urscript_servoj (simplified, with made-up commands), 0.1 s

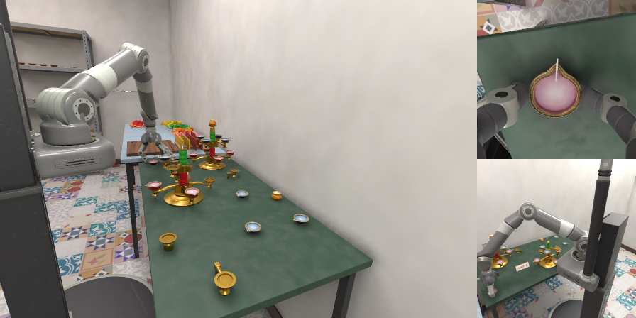R joints -33 55 20 86 -40 50 80, 487 451 30, 2 -1 -100, 88 -47 2, 51, tips 0 -40 176, 30 118 162, 0 35 178, -30 117 164. Torso joints 734. Base. Camera -24 -896 455, 64 71 -28, 75 -66 5
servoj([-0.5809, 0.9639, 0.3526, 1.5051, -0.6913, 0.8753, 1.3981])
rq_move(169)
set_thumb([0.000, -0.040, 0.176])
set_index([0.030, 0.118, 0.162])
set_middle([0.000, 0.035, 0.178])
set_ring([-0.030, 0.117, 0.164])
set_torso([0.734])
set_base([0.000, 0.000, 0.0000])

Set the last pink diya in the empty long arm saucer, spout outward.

servoj([-0.5696, 0.9227, 0.3577, 1.5288, -0.6812, 0.8933, 1.3889])
rq_move(194)
set_thumb([0.000, -0.032, 0.175])
set_index([0.030, 0.110, 0.168])
set_middle([0.000, 0.025, 0.176])
set_ring([-0.030, 0.109, 0.169])
set_base([0.000, 0.000, -0.0002])
